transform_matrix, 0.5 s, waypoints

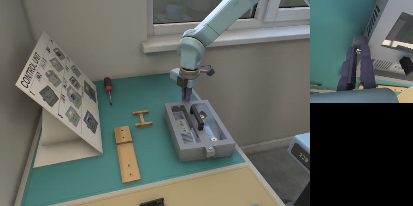R 454 -345 69, 0 0 -100, -42 91 0, 7. Base. Camera 738 264 495, -21 -80 -57, -97 25 1
matrix: -0.910 -0.415 0.001 0.454 -0.415 0.910 0.003 -0.345 -0.002 0.002 -1.000 0.069; gripper: 0.007
base: 0.000 0.000 0.000

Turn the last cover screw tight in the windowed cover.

matrix: -0.737 0.675 -0.005 0.459 0.675 0.737 0.005 -0.345 0.007 0.000 -1.000 0.068; gripper: 0.000
